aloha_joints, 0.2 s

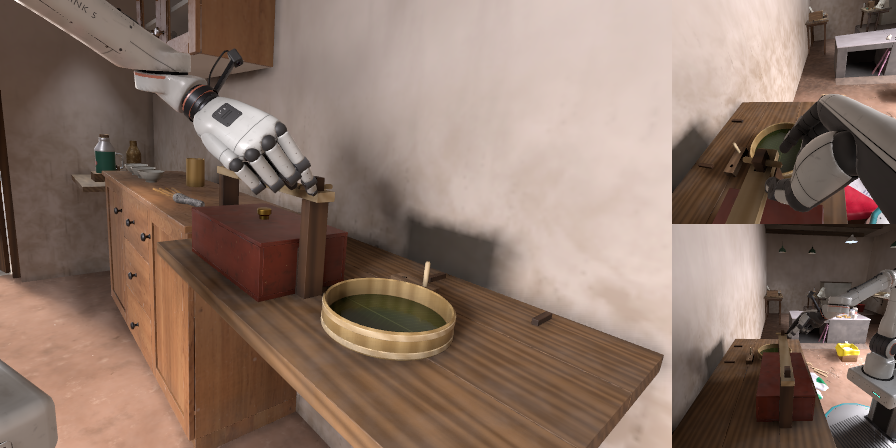R joints -2 -10 122 -82 76 137, 551 -189 221, 63 -29 -72, -42 -91 0, 27, tips 21 32 177, 22 99 178, 9 62 102, -14 57 92, -30 56 82. Torso joints 369. Base. Camera -16 -585 307, 85 47 -22, 50 -86 8
[-0.031, -0.181, 2.138, -1.425, 1.328, 2.389, 0.20, 0.021, 0.032, 0.177, 0.022, 0.099, 0.178, 0.009, 0.062, 0.102, -0.014, 0.057, 0.092, -0.030, 0.056, 0.082, 0.369, 0.000, 0.000, 0.000]

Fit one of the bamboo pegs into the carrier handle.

[-0.038, -0.215, 2.157, -1.423, 1.347, 2.357, 0.21, 0.021, 0.031, 0.177, 0.022, 0.099, 0.178, 0.009, 0.062, 0.105, -0.014, 0.057, 0.093, -0.030, 0.056, 0.084, 0.369, 0.000, 0.000, 0.000]
